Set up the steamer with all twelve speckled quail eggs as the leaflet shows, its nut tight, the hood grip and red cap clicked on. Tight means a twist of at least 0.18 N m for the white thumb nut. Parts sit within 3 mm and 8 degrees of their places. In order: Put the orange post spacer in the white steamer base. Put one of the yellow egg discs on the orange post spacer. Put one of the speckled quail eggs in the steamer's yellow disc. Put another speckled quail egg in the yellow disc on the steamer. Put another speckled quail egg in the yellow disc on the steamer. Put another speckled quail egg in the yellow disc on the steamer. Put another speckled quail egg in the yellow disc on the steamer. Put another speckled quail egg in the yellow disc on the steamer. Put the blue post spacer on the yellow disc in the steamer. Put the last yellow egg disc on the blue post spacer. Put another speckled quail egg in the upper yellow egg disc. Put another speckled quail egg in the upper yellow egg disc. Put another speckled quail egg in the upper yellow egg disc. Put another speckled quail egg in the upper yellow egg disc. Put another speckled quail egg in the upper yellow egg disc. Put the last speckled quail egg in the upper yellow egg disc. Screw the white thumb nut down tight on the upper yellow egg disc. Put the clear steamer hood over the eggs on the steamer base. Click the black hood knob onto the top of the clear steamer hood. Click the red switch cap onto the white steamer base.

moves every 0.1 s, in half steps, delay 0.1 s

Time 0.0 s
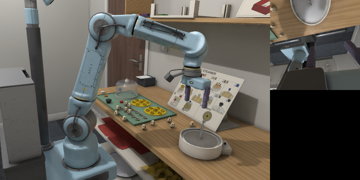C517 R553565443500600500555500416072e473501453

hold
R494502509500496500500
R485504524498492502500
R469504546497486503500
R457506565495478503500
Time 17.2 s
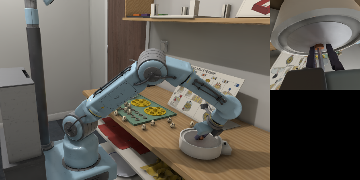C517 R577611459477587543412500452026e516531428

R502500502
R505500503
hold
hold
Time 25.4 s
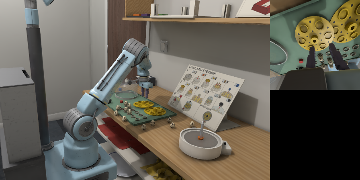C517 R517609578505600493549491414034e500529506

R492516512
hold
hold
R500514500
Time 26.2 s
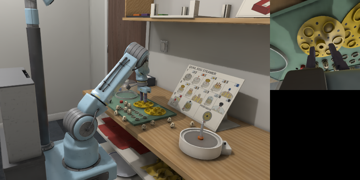C517 R516618580506600493550491414034e502534510

R503504493
R503500495
hold
hold
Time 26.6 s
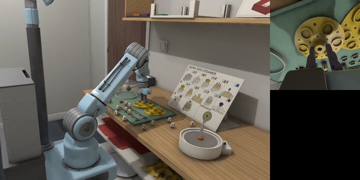C517 R516618579506600493550491414026e502533510

R500500500500500500491
hold
hold
hold
hold
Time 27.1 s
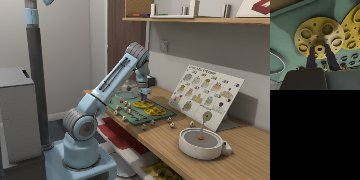C517 R516618579506600493550491414023e502533510

R500500500500500500492
hold
hold
R500480500
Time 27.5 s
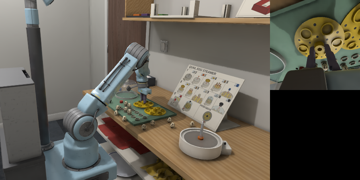C517 R516618579506600493550491414023e502533510

R502458498
R508436482500502500500
R519428463500504500500
R531440436502508500500
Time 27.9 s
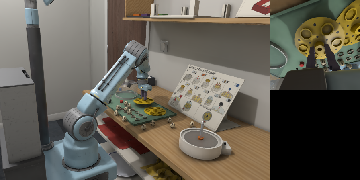C517 R517610578506600493549491413023e500530507

R541464415502512502500
R548478408500512502500e504464423
R547478406500512502500e501468426
R549480404502514502500e495468428
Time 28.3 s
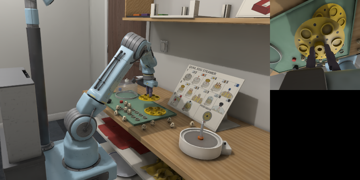C517 R525601561505600495543493410023e499520492

R547480406502512502500e490472433
R547480404500512500500e486474435
R549478404500512500500
R549478404500514502500
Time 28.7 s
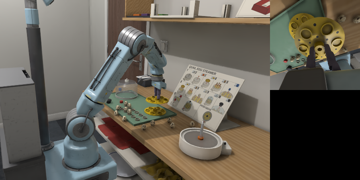C517 R535596540503600496534495406023e497514477

R549480406500514502500
R549480404502512500500
R549480404502512500500
R547480404502514502500
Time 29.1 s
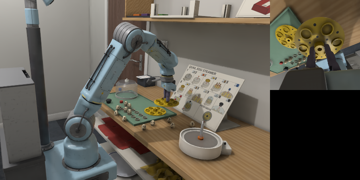C517 R545592519502600497525496403023e493510466

R549480406500514502500e495496456
R549480404500512502500e499500457
R549482406502512502500e500500463
R547480406502514500500e503500467
